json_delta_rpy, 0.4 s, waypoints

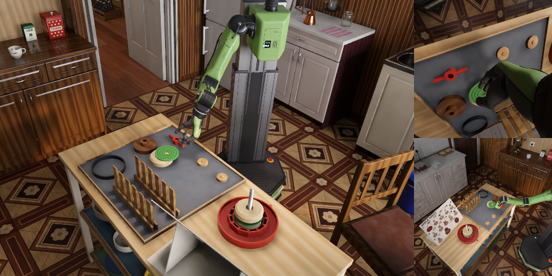R 524 -487 115, -14 -86 -49, 42 40 -82, 22, tips 15 28 124, 24 65 126, 6 65 125, -10 40 66. Base. Camera 1865 -542 1093, -80 11 -59, 11 99 3

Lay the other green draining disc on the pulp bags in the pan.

{"arm": {"position": {"x": 12.4, "y": 8.0, "z": -2.6}, "rotation": {"roll": 0.6, "pitch": 11.9, "yaw": 22.6}, "thumb": {"thumb_x": 0.1, "thumb_y": -0.3, "thumb_z": 0.1}, "index": {"index_x": 0.5, "index_y": 0.0, "index_z": 0.2}, "middle": {"middle_x": 0.0, "middle_y": 0.2, "middle_z": 0.1}, "ring": {"ring_x": 0.0, "ring_y": 0.0, "ring_z": 0.1}}}
